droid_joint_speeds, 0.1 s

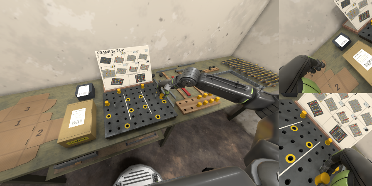R joints 73 65 -73 119 64 -64 35, 473 -224 966, 0 0 -100, 93 37 0, 17, tips 15 31 124, 24 63 125, 6 64 125, -10 43 56, -22 42 51. L joints 74 107 -34 120 104 -86 20, 302 430 1179, 0 0 -100, -100 0 0, 96, tips 15 12 123, 21 -106 124, 4 -106 125, -13 -107 122, -28 -104 102. Torso joints 418. Base. Head -10 45. Camera 101 -14 1389, 70 -12 -71, -18 -98 0

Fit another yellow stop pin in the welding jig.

[0.10, -0.60, -0.14, 0.05, -0.24, -0.24, 0.35, 0.98, 0.000, 0.000, 0.000, 0.000, 0.000, 0.000, 0.000, 0.000, 0.000, 0.000, 0.000, 0.000, 0.000, 0.000, 0.000, 0.01, 0.02, -0.03, 0.01, 0.00, 0.03, 0.00, 0.00, 0.000, 0.000, 0.000, 0.000, 0.000, 0.000, 0.000, 0.000, 0.000, 0.000, 0.000, 0.000, 0.000, 0.000, 0.000, 0.006, 0.000, 0.000, 0.00, 0.00, 0.00]
